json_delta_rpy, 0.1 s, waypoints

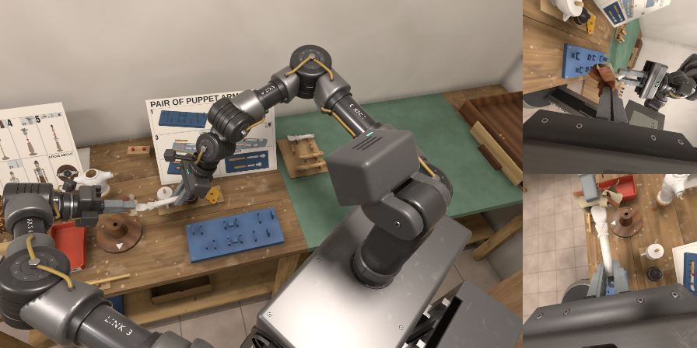R 544 30 229, 25 50 -83, 88 -47 -2, 14. L 600 141 251, -43 -80 -42, -19 -38 91, 2. Base. Camera 49 292 1047, 38 -47 -80, -73 -68 5

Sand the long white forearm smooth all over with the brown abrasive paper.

{"right": {"position": {"x": -1.3, "y": 2.3, "z": 0.8}, "rotation": {"roll": 0.1, "pitch": -0.5, "yaw": -0.3}, "grip": 0.00}, "left": {"position": {"x": 1.4, "y": -1.5, "z": 0.0}, "rotation": {"roll": -0.3, "pitch": -0.3, "yaw": -0.1}, "grip": 0.00}, "base": {"forward": 0.0, "left": -0.1, "turn_left": 0.0}}
